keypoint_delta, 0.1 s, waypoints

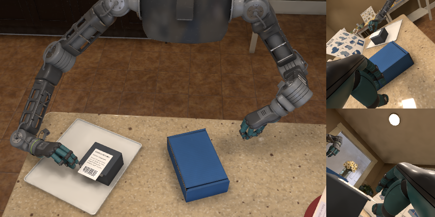R -342 1056 711, 74 52 -43, 45 -85 -27, 27, tips 15 26 124, 23 67 125, 6 68 125, -10 40 66. L 292 993 787, -5 100 -3, 98 6 21, 20, tips 15 -29 124, 24 -64 126, 6 -64 125, -10 -40 66. Base. Camera 1150, -1 74 68, 100 2 0

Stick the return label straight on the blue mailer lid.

R524511488501498499497506501t500501499i500500500m500500500r500500500 L501500501503501499494499497t500500500i500500500m500500500r500500500 B500500500
